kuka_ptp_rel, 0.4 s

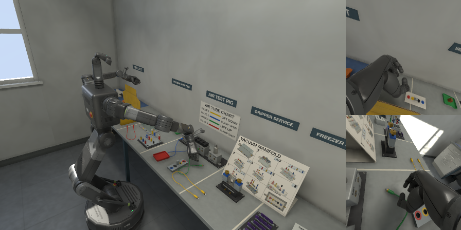R joints 77 55 -108 73 59 -85 156, 460 -538 60, 21 -13 -97, -53 -85 0, 7, tips 17 31 106, 18 64 108, 6 43 74, -10 40 66, -21 39 59. L joints 95 88 -89 96 102 -37 51, 515 445 370, 39 -66 -64, -86 -50 -1, 7, tips 18 -31 107, 18 -63 108, 6 -43 74, -10 -41 66, -21 -39 60. Torso joints 366. Base. Camera -371 -1340 924, 55 73 -41, 81 -59 3

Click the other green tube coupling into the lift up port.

R: PTP_REL {A1 -2.36, A2 -2.92, A3 0.61, A4 -6.01, A5 1.06, A6 1.96, A7 -0.86}
R: GRIP(11.2)
R: SET_thumb({thumb_x -0.1, thumb_y -2.9, thumb_z 0.0})
R: SET_index({index_x 0.0, index_y 2.3, index_z 0.0})
L: GRIP(7.8)
